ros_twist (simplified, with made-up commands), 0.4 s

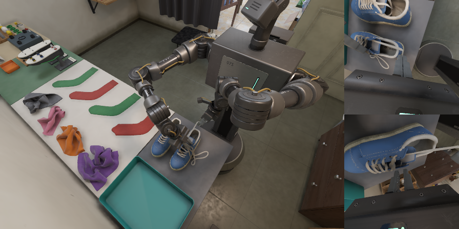R 462 -36 119, -30 48 -82, -95 -12 27, 12. L 318 -54 139, 27 -23 -93, -96 -9 -26, 0. Base. Camera 767 147 920, -41 -39 -83, -65 76 -4

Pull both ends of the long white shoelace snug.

right_twist: {linear: {x: -0.009, y: -0.019, z: 0.007}, angular: {x: -0.61, y: -0.05, z: 0.14}}
right_gripper: {position: 0.012}
left_twist: {linear: {x: 0.000, y: 0.000, z: 0.000}, angular: {x: 0.00, y: 0.00, z: 0.00}}
left_gripper: {position: 0.000}
cmd_vel: {linear: {x: 0.000, y: 0.000}, angular: {z: 0.000}}
